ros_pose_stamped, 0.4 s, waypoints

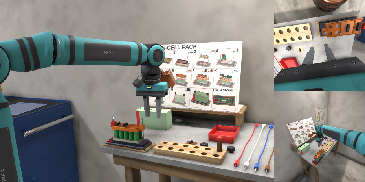R 568 135 123, -1 0 -100, -68 74 0, 35. Base. Camera 140 -806 412, 36 91 -19, 92 -38 -7
pose: {position: {x: 0.5682, y: 0.1351, z: 0.1228}, orientation: {x: 0.364, y: -0.932, z: -0.002, w: 0.002}}
gripper: {position: 0.0349}
base: {forward: 0.0000, left: 0.0000, turn_left: 0.000}

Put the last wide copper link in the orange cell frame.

pose: {position: {x: 0.6098, y: 0.1114, z: 0.1122}, orientation: {x: 0.111, y: -0.994, z: -0.001, w: 0.003}}
base: {forward: 0.0002, left: -0.0001, turn_left: 0.000}
